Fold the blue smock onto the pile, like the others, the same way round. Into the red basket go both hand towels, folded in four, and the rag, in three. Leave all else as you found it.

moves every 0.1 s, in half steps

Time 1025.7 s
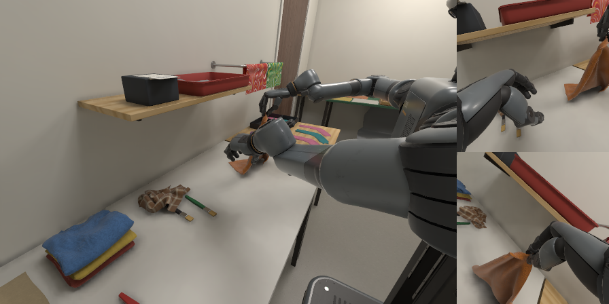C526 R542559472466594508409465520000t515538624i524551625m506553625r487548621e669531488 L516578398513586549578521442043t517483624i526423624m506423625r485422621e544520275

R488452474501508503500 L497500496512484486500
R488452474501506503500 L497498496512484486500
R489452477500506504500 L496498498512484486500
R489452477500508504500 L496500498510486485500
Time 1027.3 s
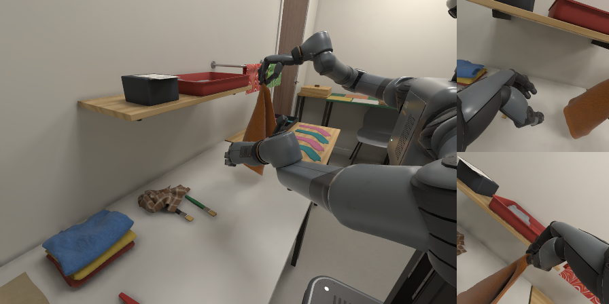C526 R535524457460590518418456537000t515538624i524551625m506553625r487548621e645526488 L515577398516564575598500478043t517483624i526423624m506423625r485422621e547525271

hold
hold
hold
hold
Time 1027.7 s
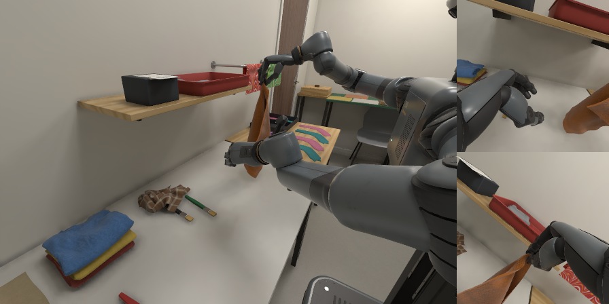C526 R535525457460590518418456537000t515538624i524551625m506553625r487548621e645526488 L515577398516564575598500479043t517483624i526423624m506423625r485422621e547525271

hold
hold
hold
hold
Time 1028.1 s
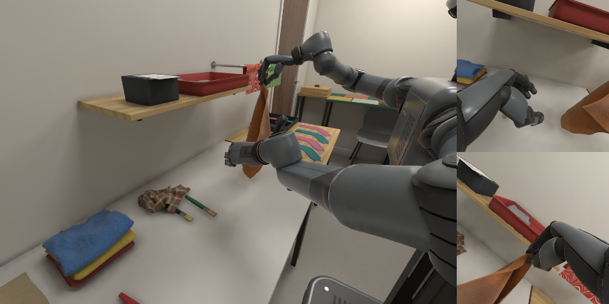C526 R535525457460590518418456537000t515538624i524551625m506553625r487548621e645526488 L515577398516564575598500479043t517483624i526423624m506423625r485422621e547525271

hold
hold
hold
hold
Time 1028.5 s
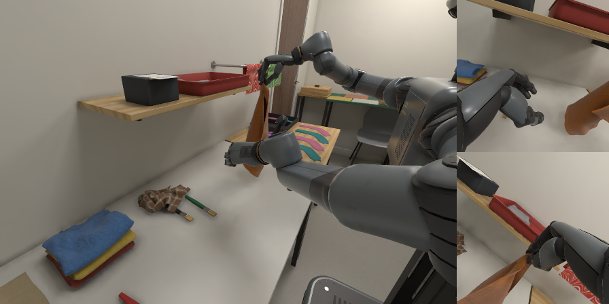C526 R535525457460590518418456537000t515538624i524551625m506553625r487548621e645526488 L515577398516564575598500479043t517483624i526423624m506423625r485422621e547525271

hold
hold
hold
hold
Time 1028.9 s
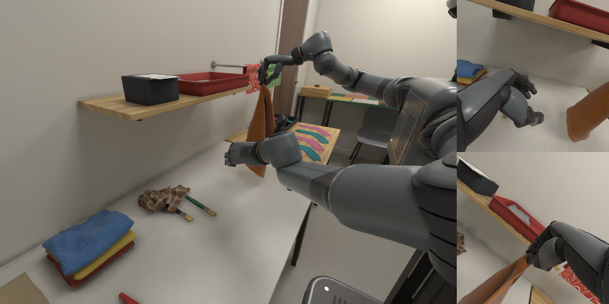C526 R535525457460590518418456537000t515538624i524551625m506553625r487548621e645526488 L515577398516564575598500479043t517483624i526423624m506423625r485422621e547525271

hold
hold
hold
hold
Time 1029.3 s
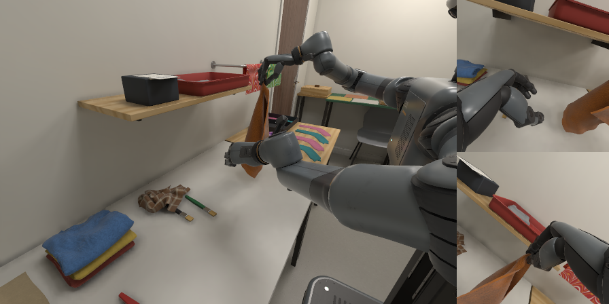C526 R535525457460590518418456537000t515538624i524551625m506553625r487548621e645526488 L515577398516564575598500479043t517483624i526423624m506423625r485422621e547525271

hold
hold
hold
hold
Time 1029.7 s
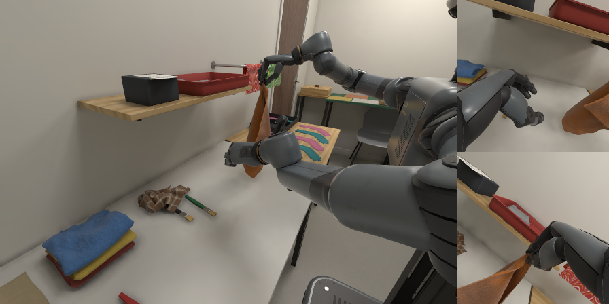C526 R535525457460590518418456537000t515538624i524551625m506553625r487548621e645526488 L515577398516564575598500479043t517483624i526423624m506423625r485422621e547525271

hold
hold
hold
hold
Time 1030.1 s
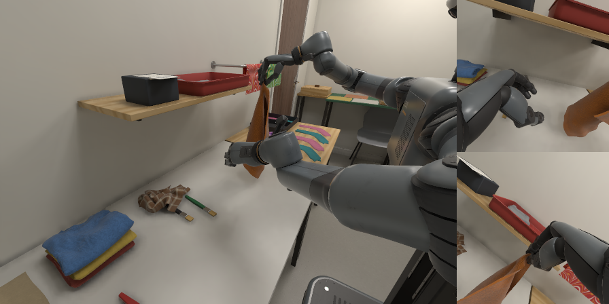C526 R535525457460590518418456537000t515538624i524551625m506553625r487548621e645526488 L515577398516564575598500479043t517483624i526423624m506423625r485422621e547525271

hold
hold
hold
hold
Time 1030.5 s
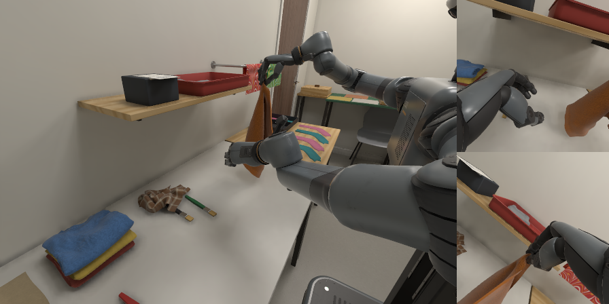C526 R535525457460590518418456537000t515538624i524551625m506553625r487548621e645526488 L515577398516564575598500479043t517483624i526423624m506423625r485422621e547525271

hold
hold
hold
hold
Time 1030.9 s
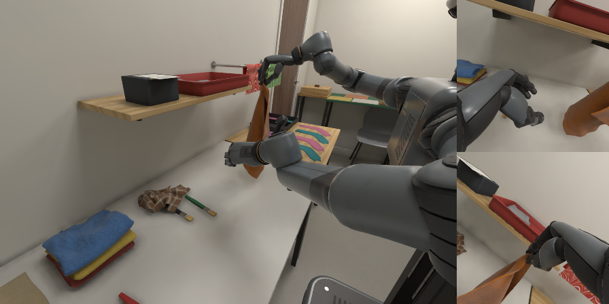C526 R535525457460590518418456537000t515538624i524551625m506553625r487548621e645526488 L515577398516564575598500479043t517483624i526423624m506423625r485422621e547525271

hold
hold
hold
hold
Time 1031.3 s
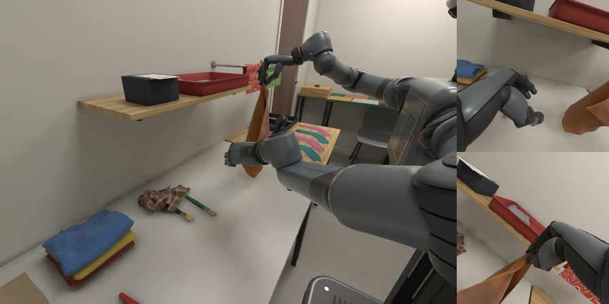C526 R535525457460590518418456537000t515538624i524551625m506553625r487548621e645526488 L515577398516564575598500479043t517483624i526423624m506423625r485422621e547525271

hold
hold
hold
hold
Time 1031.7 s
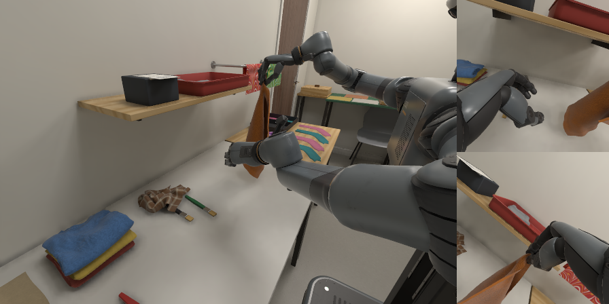C526 R535525457460590518418456537000t515538624i524551625m506553625r487548621e645526488 L515577398516564575598500479043t517483624i526423624m506423625r485422621e547525271

hold
hold
hold
hold
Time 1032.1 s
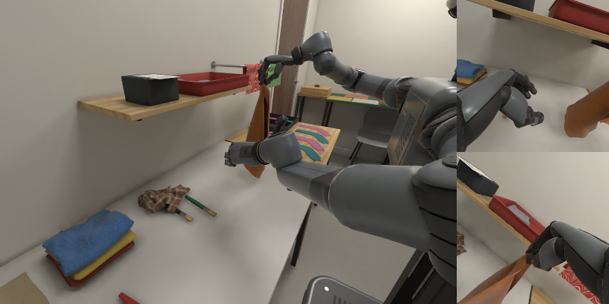C526 R535525457460590518418456537000t515538624i524551625m506553625r487548621e645526488 L515577398516564575598500479043t517483624i526423624m506423625r485422621e547525271

hold
hold
R500502500 L503500504500502500500
R499504502 L505498509503506499500
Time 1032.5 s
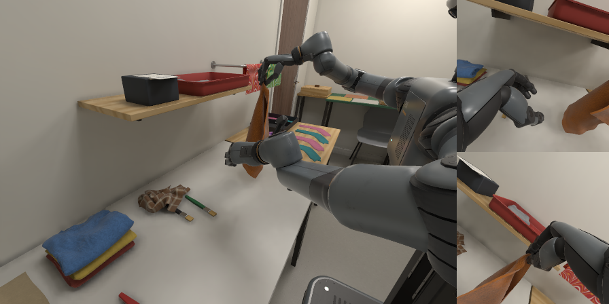C526 R535525457460590518418456537000t515538624i524551625m506553625r487548621e645526488 L515577398517564575597500477043t517483624i526423624m506423625r485422621e547526271

R499508502 L505498513503510499500
R497512501 L505498518503514499500
R498514499 L508498520503514499500
R497514501 L508498520503514499500
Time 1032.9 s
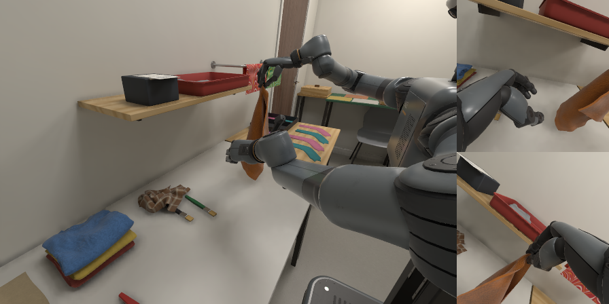C526 R534527457460590518418456537000t515538624i524551625m506553625r487548621e645527489 L517577402525562574595500468043t517483624i526423624m506423625r485422621e545527273

R499512502 L506500519503514499500
R499512502 L506498519503514499500
R500512500 L506498519503514499500
R498512499 L506498519503516499500
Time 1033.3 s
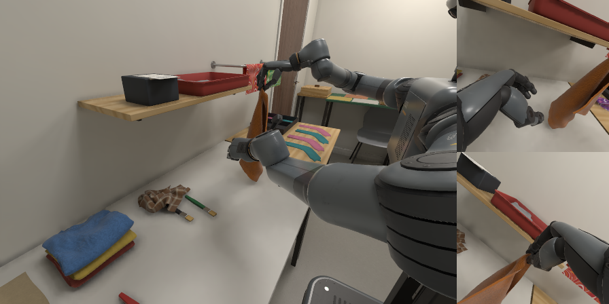C526 R534530458460590518418456537000t515538624i524551625m506553625r487548621e645529489 L518577406533561572591500458043t517483624i526423624m506423625r485422621e543528275

R497512501 L508498520503516499500
R499514502 L506498519503514499500
R499514502 L506498519503514499500
R499512502 L506498519503514499500
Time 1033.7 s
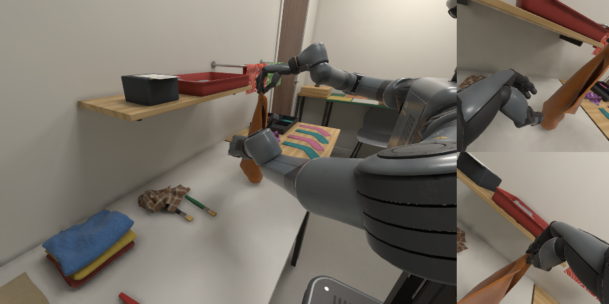C526 R533533458460590518418456537000t515538624i524551625m506553625r487548621e646530489 L520576410542559569585500448043t517483624i526423624m506423625r485422621e540528279

R499512502 L506500519502514496500
R498512499 L506500519502514496500
R498510499 L505498516503512499500
R499506502 L505500509502508501500
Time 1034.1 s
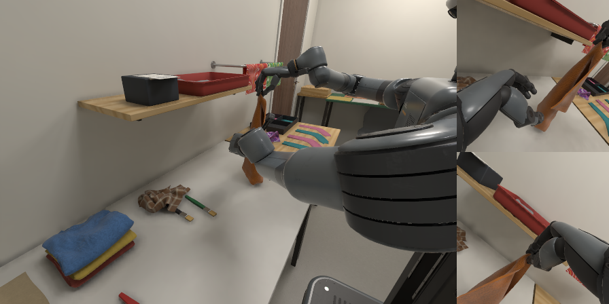C526 R533536458460590518418456537000t515538624i524551625m506553625r487548621e646531489 L521576414549557566580500440043t517483624i526423624m506423625r485422621e537526283

L503500504
hold
hold
hold
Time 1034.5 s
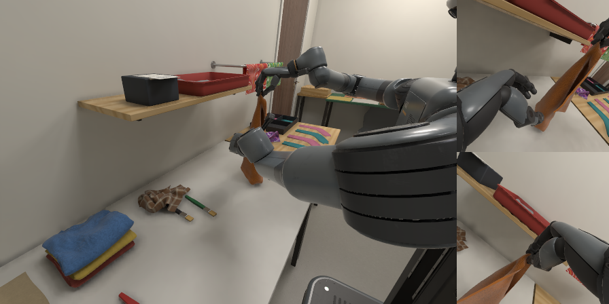C526 R533536458460590518418456537000t515538624i524551625m506553625r487548621e646532489 L522576414549557565580500439043t517483624i526423624m506423625r485422621e536526284

R500500500
hold
L502500501
hold
